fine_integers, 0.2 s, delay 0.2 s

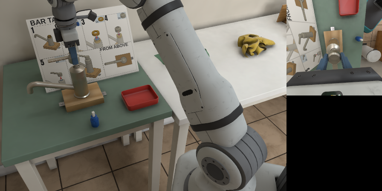R 588 -332 203, 0 0 -100, -59 81 0, 39. Base. Camera 162 355 687, 18 -74 -65, -97 -24 0
58803,-33214,20349,-9682,29866,-68,3919,0,0,0

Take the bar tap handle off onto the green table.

58770,-26925,18683,-5467,30955,-22,2700,-5,0,1
